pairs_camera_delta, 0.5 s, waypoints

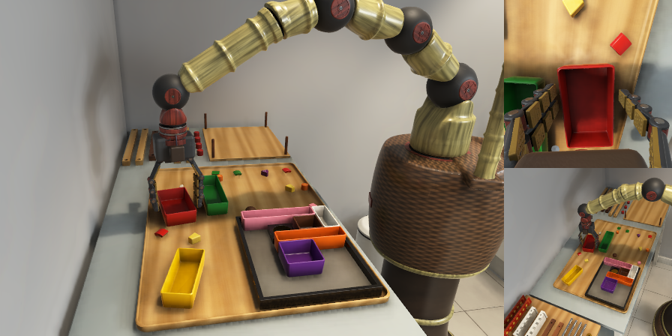R -190 85 987, -3 92 40, -93 12 -34, 92. Base. Camera 1379, 3 -92 -39

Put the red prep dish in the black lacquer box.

position x=+0 y=+0 z=+0 grip=-20 | base forward=+0 left=+0 turn_left=+0.0
